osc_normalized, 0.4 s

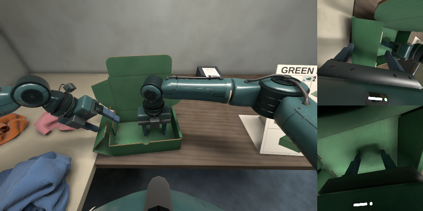R 433 16 15, 0 0 -100, 9 -100 0, 60. L 411 184 91, 24 -50 -83, 0 -86 51, 91. Base. Head 0 42. Camera 111 -1 444, 75 0 -67, 0 -100 0

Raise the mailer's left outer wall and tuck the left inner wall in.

[0.000, 0.000, 0.000, 0.000, 0.000, 0.000, -0.08, 0.089, -0.142, 0.047, -0.213, -0.026, -0.039, -0.78, 0.000, 0.000, 0.000, 0.000, 0.000]
